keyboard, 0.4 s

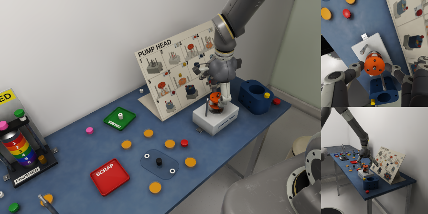R 177 575 670, 0 100 3, -15 -3 99, 52, tips 0 -39 175, 30 118 163, 0 36 177, -30 118 162. Base. Camera 703, -5 68 74, 100 7 0

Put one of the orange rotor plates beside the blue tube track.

> d3 r39 w3 x14 thumb 0 -10 4 index 0 -7 4 middle 0 16 7 ring 0 -9 6
